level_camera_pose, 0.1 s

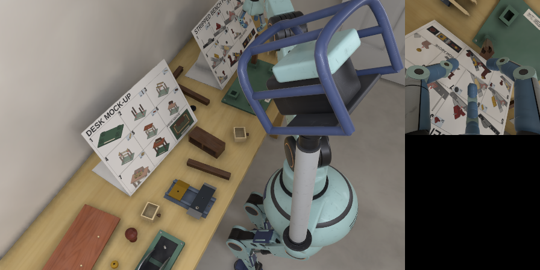R 220 938 1274, 9 98 19, -37 21 -90, 50, tips 0 -33 147, 28 17 147, -29 16 147. Base. Camera 1167, 0 80 59, 100 -1 0
R555734569509598519463521410050t500500500i500500500m500500500 B500500500

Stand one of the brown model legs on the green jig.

R559738567503600507456507411050t500501500i499499500m501500500
